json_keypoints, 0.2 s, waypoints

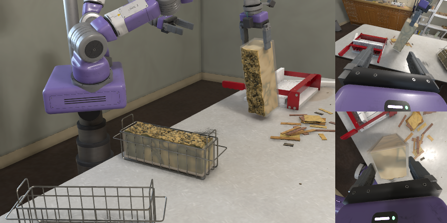R 653 -164 312, 16 10 -98, 55 -83 1, 90. L 445 178 330, 78 -58 -25, -61 -79 -6, 94. Camera 122 -1645 629, 12 93 -35, 99 -14 -4
{"right": {"points": [633.2, -176.4, 429.6, 622.4, -118.6, 311.4, 683.4, -210.4, 312.3]}, "left": {"points": [352.0, 247.2, 359.8, 410.8, 133.0, 326.1, 479.8, 223.4, 332.9]}}

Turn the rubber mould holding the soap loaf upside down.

{"right": {"points": [639.0, -174.6, 433.3, 654.9, -116.5, 318.1, 689.7, -210.3, 319.1]}, "left": {"points": [350.2, 247.6, 360.4, 409.0, 133.3, 326.8, 478.1, 223.8, 333.7]}}
